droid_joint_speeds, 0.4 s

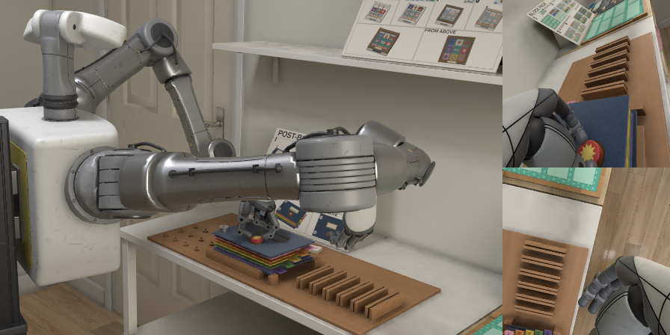R joints 81 90 -83 107 -57 61 -53, 545 -251 246, 20 88 -44, -9 -43 -90, 40, tips 14 23 134, 25 78 136, 7 79 135, -11 79 131. L joints 115 48 -145 118 -12 -17 136, 567 87 88, 1 0 -100, -74 67 -1, 13, tips 16 -30 122, 18 -71 123, 7 -49 68, -11 -47 60. Torso joints 673. Base. Camera -328 -1236 697, 53 81 -26, 84 -54 3

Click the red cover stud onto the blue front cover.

[0.00, -0.01, 0.00, -0.02, 0.00, 0.00, 0.00, 0.61, 0.000, 0.000, 0.000, 0.000, 0.000, 0.000, 0.000, 0.000, 0.000, 0.000, 0.000, 0.000, -0.08, -0.02, 0.03, -0.04, -0.01, -0.02, -0.02, 1.00, 0.000, 0.004, 0.001, 0.000, 0.000, 0.000, 0.000, 0.000, 0.000, 0.000, 0.000, 0.000, -0.001, 0.000, 0.000, 0.000]
